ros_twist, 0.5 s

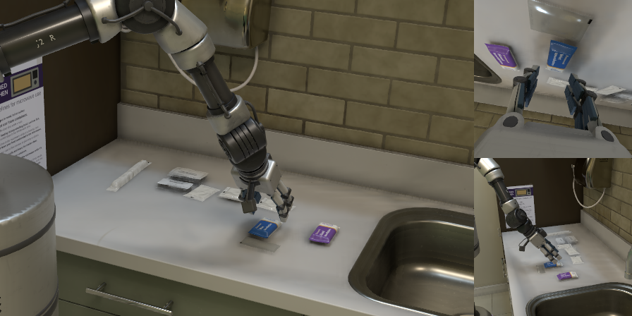R 116 -647 61, 41 -47 -78, 75 66 0, 62. Camera -1269 42 768, 85 -37 -36, -38 -92 5

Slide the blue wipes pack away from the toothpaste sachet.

twist: {linear: {x: -0.002, y: 0.000, z: -0.008}, angular: {x: 0.00, y: 0.00, z: -0.01}}
gripper: {position: 0.062}
